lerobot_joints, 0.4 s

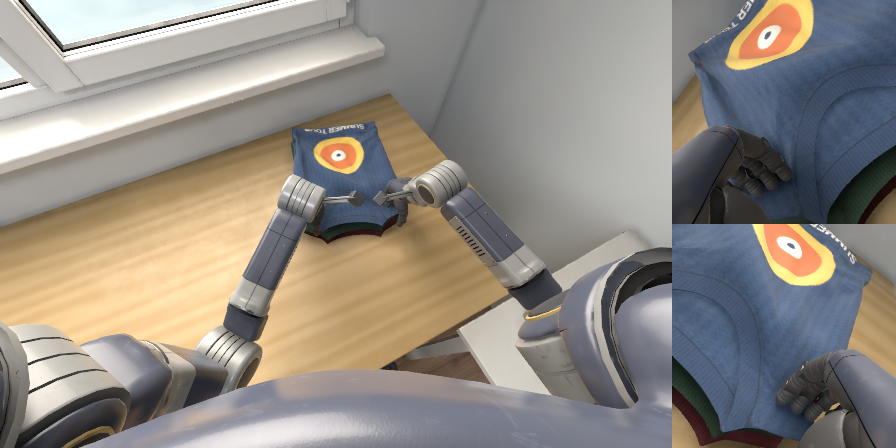R joints 68 35 -92 101 25 -72 22, 450 -193 62, -16 -3 -99, 97 16 -17, 52, tips 15 13 125, 21 80 126, 3 81 126, -12 81 121, -27 83 110. L joints -36 15 5 93 -15 -83 28, 444 14 63, -17 1 -99, -99 3 17, 52, tips 14 -14 124, 21 -80 126, 4 -81 125, -12 -81 122, -28 -82 109. Torso joints 612. Base. Head -5 62. Camera 96 -5 694, 47 -4 -88, -9 -100 0
{"right_j1.pos": 68.3, "right_j2.pos": 35.1, "right_j3.pos": -92.2, "right_j4.pos": 101.3, "right_j5.pos": 25.4, "right_j6.pos": -72.3, "right_j7.pos": 21.8, "right_grip.pos": 54, "right_thumb_x.pos": 15.3, "right_thumb_y.pos": 13.1, "right_thumb_z.pos": 124.5, "right_index_x.pos": 21.1, "right_index_y.pos": 80.1, "right_index_z.pos": 125.9, "right_middle_x.pos": 3.4, "right_middle_y.pos": 80.5, "right_middle_z.pos": 125.6, "right_ring_x.pos": -12.5, "right_ring_y.pos": 80.7, "right_ring_z.pos": 121.4, "right_little_x.pos": -27.4, "right_little_y.pos": 82.6, "right_little_z.pos": 109.6, "left_j1.pos": -36.0, "left_j2.pos": 14.8, "left_j3.pos": 4.6, "left_j4.pos": 92.7, "left_j5.pos": -14.6, "left_j6.pos": -83.3, "left_j7.pos": 28.4, "left_grip.pos": 54, "left_thumb_x.pos": 14.5, "left_thumb_y.pos": -13.6, "left_thumb_z.pos": 124.3, "left_index_x.pos": 21.2, "left_index_y.pos": -80.3, "left_index_z.pos": 125.8, "left_middle_x.pos": 4.0, "left_middle_y.pos": -80.5, "left_middle_z.pos": 125.4, "left_ring_x.pos": -12.0, "left_ring_y.pos": -80.8, "left_ring_z.pos": 121.5, "left_little_x.pos": -27.5, "left_little_y.pos": -82.4, "left_little_z.pos": 109.3, "t1.pos": 612.4, "forward.pos": 0.0, "left.pos": 0.0, "turn_left.pos": 0.0, "pan.pos": -5.1, "tilt.pos": 62.0}

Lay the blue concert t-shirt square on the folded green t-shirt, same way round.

{"right_j1.pos": 67.5, "right_j2.pos": 35.8, "right_j3.pos": -91.1, "right_j4.pos": 102.1, "right_j5.pos": 26.1, "right_j6.pos": -74.1, "right_j7.pos": 22.1, "right_grip.pos": 54, "right_thumb_x.pos": 15.0, "right_thumb_y.pos": 12.8, "right_thumb_z.pos": 124.5, "right_index_x.pos": 20.1, "right_index_y.pos": 80.1, "right_index_z.pos": 124.9, "right_middle_x.pos": 3.8, "right_middle_y.pos": 80.7, "right_middle_z.pos": 126.2, "right_ring_x.pos": -12.5, "right_ring_y.pos": 80.4, "right_ring_z.pos": 121.4, "right_little_x.pos": -27.3, "right_little_y.pos": 82.6, "right_little_z.pos": 109.5, "left_j1.pos": -36.0, "left_j2.pos": 15.3, "left_j3.pos": 4.5, "left_j4.pos": 93.6, "left_j5.pos": -14.2, "left_j6.pos": -85.1, "left_j7.pos": 27.9, "left_grip.pos": 54, "left_thumb_x.pos": 14.2, "left_thumb_y.pos": -12.9, "left_thumb_z.pos": 124.3, "left_index_x.pos": 21.7, "left_index_y.pos": -80.1, "left_index_z.pos": 125.7, "left_middle_x.pos": 4.0, "left_middle_y.pos": -80.6, "left_middle_z.pos": 125.8, "left_ring_x.pos": -12.0, "left_ring_y.pos": -80.9, "left_ring_z.pos": 121.6, "left_little_x.pos": -27.5, "left_little_y.pos": -82.6, "left_little_z.pos": 109.3, "t1.pos": 612.1, "forward.pos": -0.1, "left.pos": 0.0, "turn_left.pos": 0.0, "pan.pos": -5.1, "tilt.pos": 62.0}
